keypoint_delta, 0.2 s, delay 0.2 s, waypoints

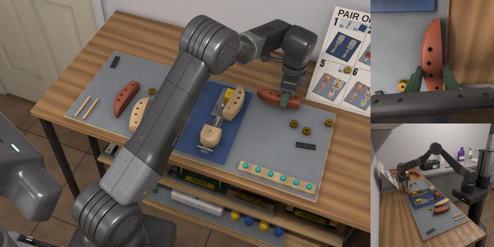R 315 949 866, 0 100 0, 31 0 95, 37. Base. Camera 993, 0 78 63, 100 0 0

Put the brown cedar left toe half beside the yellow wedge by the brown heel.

R446443507494500512509500484 B500500500
